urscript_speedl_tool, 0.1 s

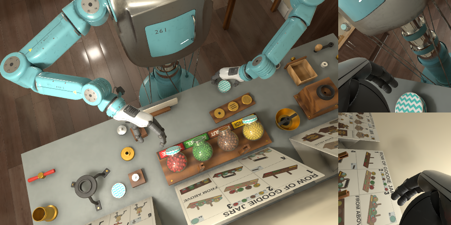R -96 741 183, 27 77 -58, 87 -46 -20, 68, tips 14 5 124, 21 88 126, 4 88 125. L 194 968 494, 0 100 0, 97 0 -25, 68, tips 15 -6 124, 21 -88 126, 4 -89 126. Base. Camera 1853, -5 94 35, 100 6 0

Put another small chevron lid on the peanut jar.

speedl(in_tool([0.000, 0.000, 0.000, 0.00, 0.00, 0.00]), a=5) # right
rq_move(73) # right
set_thumb([0.000, 0.000, 0.000]) # right
set_index([0.000, 0.000, 0.000]) # right
set_middle([0.000, 0.000, 0.000]) # right
speedl(in_tool([0.002, 0.000, 0.021, 0.00, 0.00, 0.00]), a=5) # left
rq_move(74) # left
set_thumb([0.000, 0.000, 0.000]) # left
set_index([0.000, 0.000, 0.000]) # left
set_middle([0.000, 0.000, 0.000]) # left
set_base([0.000, 0.000, 0.00])
